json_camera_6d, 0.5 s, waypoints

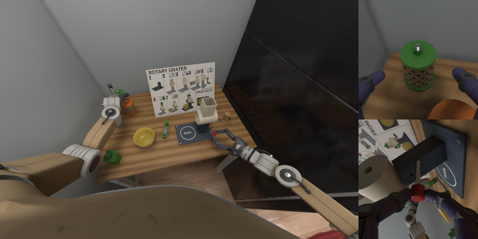R 189 79 623, -66 -42 61, -25 90 35, 13, tips 0 -15 145, 0 14 145. L -393 -148 768, -35 -33 88, 91 -34 23, 92, tips 0 55 146, 0 -54 147. Base. Camera 659, 0 -58 -82
{"right": {"position": [0.189, 0.079, 0.623], "rotation": [0.704, -0.081, 0.705, -0.250, 0.902, 0.353], "gripper": 0.013, "thumb": [0.000, -0.015, 0.145], "index": [0.000, 0.014, 0.145]}, "left": {"position": [-0.393, -0.148, 0.768], "rotation": [-0.218, -0.882, -0.417, 0.913, -0.336, 0.233], "gripper": 0.092, "thumb": [0.000, 0.055, 0.146], "index": [0.000, -0.054, 0.147]}, "base": [0.000, 0.000, 0.000]}

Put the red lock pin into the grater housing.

{"right": {"position": [0.167, 0.097, 0.624], "rotation": [0.688, -0.563, 0.458, -0.043, 0.599, 0.800], "gripper": 0.000, "thumb": [0.000, 0.005, 0.135], "index": [0.000, -0.016, 0.129]}, "left": {"position": [-0.393, -0.148, 0.768], "rotation": [-0.218, -0.883, -0.417, 0.913, -0.335, 0.233], "gripper": 0.092, "thumb": [0.000, 0.055, 0.146], "index": [0.000, -0.054, 0.147]}, "base": [0.000, 0.000, 0.000]}
